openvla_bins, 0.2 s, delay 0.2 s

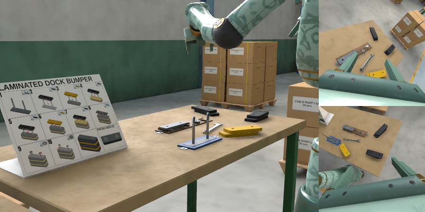R 649 -343 1866, -57 80 18, 7 -17 98, 110. L 165 -228 1572, 13 50 86, 98 -19 -3, 79. Base. Camera 403, 0 -98 -17

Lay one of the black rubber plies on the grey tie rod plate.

128 128 128 128 128 128 255 128 128 128 128 128 128 183 144 107 126
